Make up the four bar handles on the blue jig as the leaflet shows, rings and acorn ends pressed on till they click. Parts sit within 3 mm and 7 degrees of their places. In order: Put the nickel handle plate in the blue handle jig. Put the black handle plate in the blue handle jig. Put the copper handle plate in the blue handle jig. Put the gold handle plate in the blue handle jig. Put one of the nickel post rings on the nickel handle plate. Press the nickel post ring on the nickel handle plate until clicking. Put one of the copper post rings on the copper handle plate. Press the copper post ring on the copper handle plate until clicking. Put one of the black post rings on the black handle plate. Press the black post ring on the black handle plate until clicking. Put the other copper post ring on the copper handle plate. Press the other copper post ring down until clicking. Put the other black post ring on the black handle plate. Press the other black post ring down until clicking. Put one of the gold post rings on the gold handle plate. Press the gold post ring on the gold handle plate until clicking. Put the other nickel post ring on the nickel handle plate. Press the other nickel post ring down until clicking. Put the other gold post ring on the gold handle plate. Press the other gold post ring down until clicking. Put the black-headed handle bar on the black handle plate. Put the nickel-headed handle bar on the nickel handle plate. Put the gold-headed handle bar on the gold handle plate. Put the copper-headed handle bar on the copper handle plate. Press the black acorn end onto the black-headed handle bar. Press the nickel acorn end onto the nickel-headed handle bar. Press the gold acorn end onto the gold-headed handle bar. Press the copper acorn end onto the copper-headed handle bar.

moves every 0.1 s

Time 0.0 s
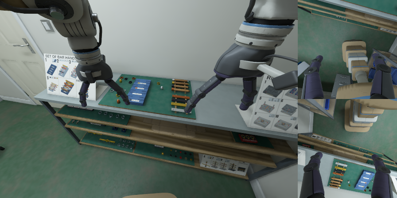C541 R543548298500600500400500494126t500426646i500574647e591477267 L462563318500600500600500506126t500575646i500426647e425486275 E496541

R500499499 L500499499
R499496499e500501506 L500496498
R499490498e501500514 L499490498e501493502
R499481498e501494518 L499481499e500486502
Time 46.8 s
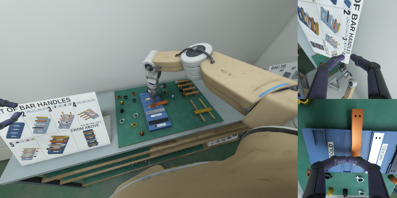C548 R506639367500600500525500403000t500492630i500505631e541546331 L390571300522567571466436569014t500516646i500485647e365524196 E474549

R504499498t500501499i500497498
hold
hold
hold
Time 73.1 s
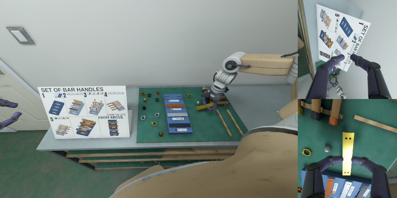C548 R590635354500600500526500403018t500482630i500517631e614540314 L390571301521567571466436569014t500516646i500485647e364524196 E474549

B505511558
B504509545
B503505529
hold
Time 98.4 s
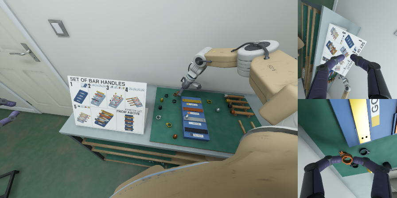C548 R555637385481597511449500414024t500479630i500520630e586543331 L390569300521567571466436569014t500516646i500485647e365524196 E474549

R501491496500501501500
R501484493499504502500
R501484493498511506500
R501489494496518510500
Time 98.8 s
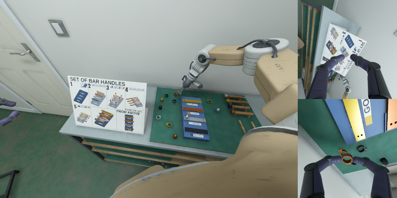C548 R555633384478597512443497418024t500479630i500520630e591541329 L390569300521567571466436569014t500516646i500485647e365524196 E474549

R502490492493526514500
R502490490490530517500
R503491488487535520500
R503492486484536522500t500503499i500496499
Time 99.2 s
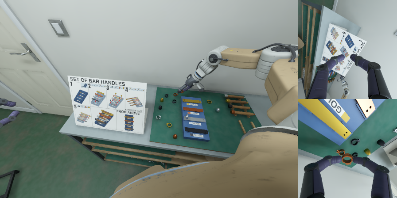C548 R555630380461591512418472450024t500479630i500520630e601543324 L390569300522567571466436569014t500516646i500485647e365524196 E474549

R503494484481536523500i500495498
R502495484480534523500t500504498i500494498
R502497484477533522500i500493497
R502498484475532522500t500505498
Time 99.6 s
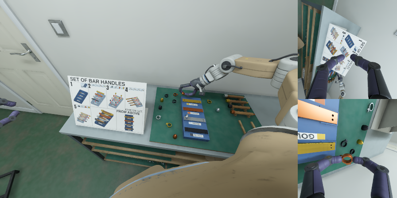C548 R555628374440579513421439506023t500479630i500519630e611547316 L390569301521567571466436569014t500516646i500485647e364524196 E474549

R502499483472531523500
R503500483471529523500i500492497
R503501483469527523500t500505498
R502500483468525523500
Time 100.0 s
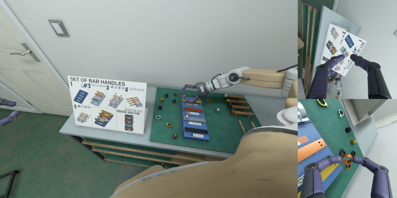C548 R556628368423562512457434562023t500480630i500519630e616551309 L390569301521567571466436569014t500516646i500485647e364524196 E474549

R502500483466522522500
R502501483465520522500
R501502483464518522500
R501502483464516521500
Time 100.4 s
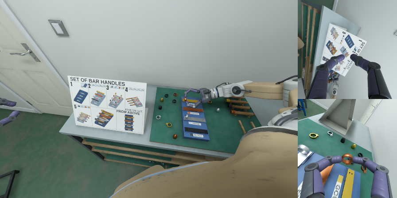C548 R556628361410542511496468595023t500480630i500519630e618557305 L390569301521567571466436569014t500516646i500485647e364524196 E474549

R501503485466513519500
R501503488472509516500
R500504488479506512500
R500506488486504508500
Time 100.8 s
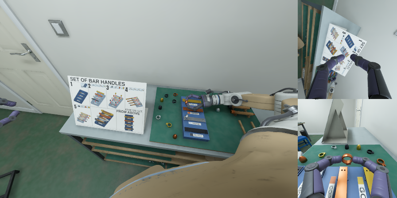C548 R556629356404525510513510599023t500480630i500519630e616567301 L390569301521567571466436569014t500516646i500485647e364524196 E474549

R500510491493502504500t500504498i500494497
R500513493t500503499i500496499
R499509496t500502499i500497499
hold
